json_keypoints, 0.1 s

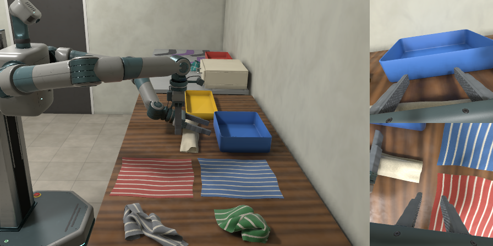R 760 -309 129, 0 0 -100, -1 -100 0, 45. L 899 -75 38, 95 -1 -32, -1 -100 1, 109. Base. Camera 753 -1606 676, 2 93 -37, 100 -2 2
{"right": {"points": [759.2, -309.1, 248.5, 759.9, -276.6, 128.6, 759.3, -341.4, 128.5]}, "left": {"points": [785.3, -73.5, 76.5, 898.4, -139.7, 39.3, 899.8, -10.5, 37.7]}, "base": [0.0, 0.0, 0.000]}

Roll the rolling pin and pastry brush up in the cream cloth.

{"right": {"points": [758.9, -308.9, 248.1, 759.6, -276.4, 128.1, 759.1, -341.3, 128.1]}, "left": {"points": [761.7, -73.4, 90.8, 874.9, -139.8, 53.9, 876.2, -10.5, 52.0]}, "base": [-0.1, 0.2, 0.000]}
